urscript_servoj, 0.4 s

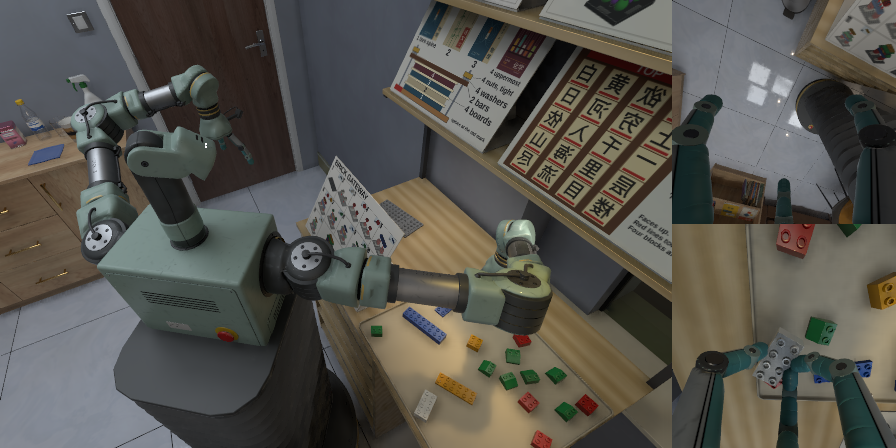R joints 104 95 -124 89 -114 82 51, 293 -642 58, 0 0 -100, -16 99 0, 23, tips 0 -28 147, 7 13 141, -8 13 141. L joints 112 37 -93 99 -112 120 -69, 482 180 337, 0 0 -100, 0 -100 0, 142, tips 0 82 147, 71 -41 147, -71 -41 147. Torso joints 368. Base. Camera -359 -390 944, 69 20 -70, 20 -98 -8
servoj([1.8122, 1.6647, -2.1677, 1.5450, -1.9949, 1.4320, 0.8891]) # right
rq_move(215) # right
set_thumb([0.000, -0.028, 0.147]) # right
set_index([0.007, 0.013, 0.141]) # right
set_middle([-0.008, 0.013, 0.141]) # right
servoj([1.9595, 0.6462, -1.6243, 1.7242, -1.9543, 2.1012, -1.1972]) # left
rq_move(0) # left
set_thumb([0.000, 0.082, 0.147]) # left
set_index([0.071, -0.041, 0.147]) # left
set_middle([-0.071, -0.041, 0.147]) # left
set_torso([0.368])
set_base([0.000, 0.000, 0.0000])

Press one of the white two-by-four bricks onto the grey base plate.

servoj([1.7431, 1.4060, -2.1468, 1.5842, -1.9357, 1.3713, 1.4167]) # right
rq_move(241) # right
set_thumb([0.000, 0.001, 0.133]) # right
set_index([0.007, -0.009, 0.135]) # right
set_middle([-0.007, -0.010, 0.135]) # right
set_base([0.000, 0.000, 0.0001])
